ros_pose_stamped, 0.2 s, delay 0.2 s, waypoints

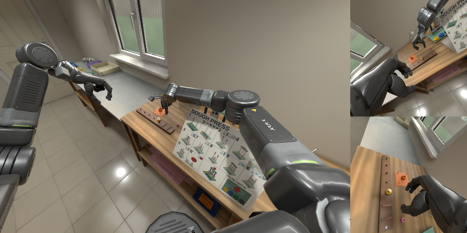R 672 -115 147, 4 1 -100, 100 4 4, 42, tips 15 18 125, 24 74 126, 6 74 125, -10 40 66, -22 39 60. L 587 176 338, 0 0 -100, -58 82 0, 27, tips 15 -26 125, 24 -68 125, 6 -68 125, -10 -40 66, -21 -39 59. Base. Head -15 42. Camera 78 -21 638, 71 -19 -68, -26 -97 0
right_pose: {position: {x: 0.6721, y: -0.1147, z: 0.1471}, orientation: {x: 0.692, y: 0.722, z: 0.018, w: 0.008}}
right_gripper: {position: 0.0418}
right_thumb: {thumb_x: 0.0150, thumb_y: 0.0176, thumb_z: 0.1246}
right_index: {index_x: 0.0236, index_y: 0.0743, index_z: 0.1256}
right_middle: {middle_x: 0.0058, middle_y: 0.0745, middle_z: 0.1252}
right_ring: {ring_x: -0.0101, ring_y: 0.0400, ring_z: 0.0661}
right_little: {little_x: -0.0215, little_y: 0.0392, little_z: 0.0601}
left_pose: {position: {x: 0.5873, y: 0.1760, z: 0.3381}, orientation: {x: -0.302, y: 0.953, z: -0.001, w: 0.001}}
left_gripper: {position: 0.0270}
left_thumb: {thumb_x: 0.0145, thumb_y: -0.0259, thumb_z: 0.1249}
left_index: {index_x: 0.0236, index_y: -0.0675, index_z: 0.1254}
left_middle: {middle_x: 0.0059, middle_y: -0.0683, middle_z: 0.1249}
left_ring: {ring_x: -0.0102, ring_y: -0.0400, ring_z: 0.0660}
left_little: {little_x: -0.0212, little_y: -0.0393, little_z: 0.0593}
base: {forward: 0.0000, left: 0.0000, turn_left: 0.000}
head: {pan: -0.261, tilt: 0.734}

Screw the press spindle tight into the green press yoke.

right_pose: {position: {x: 0.6880, y: -0.0779, z: 0.1146}, orientation: {x: 0.729, y: 0.684, z: 0.003, w: 0.002}}
right_gripper: {position: 0.0374}
right_thumb: {thumb_x: 0.0150, thumb_y: 0.0206, thumb_z: 0.1246}
right_index: {index_x: 0.0236, index_y: 0.0719, index_z: 0.1257}
right_middle: {middle_x: 0.0058, middle_y: 0.0718, middle_z: 0.1253}
right_ring: {ring_x: -0.0101, ring_y: 0.0400, ring_z: 0.0660}
right_little: {little_x: -0.0223, little_y: 0.0383, little_z: 0.0599}
left_pose: {position: {x: 0.5875, y: 0.1757, z: 0.3379}, orientation: {x: -0.305, y: 0.952, z: 0.000, w: -0.001}}
left_gripper: {position: 0.0276}
left_thumb: {thumb_x: 0.0146, thumb_y: -0.0260, thumb_z: 0.1249}
left_middle: {middle_x: 0.0069, middle_y: -0.0685, middle_z: 0.1259}
left_ring: {ring_x: -0.0103, ring_y: -0.0399, ring_z: 0.0660}
left_little: {little_x: -0.0215, little_y: -0.0393, little_z: 0.0586}
base: {forward: 0.0002, left: 0.0001, turn_left: 0.000}
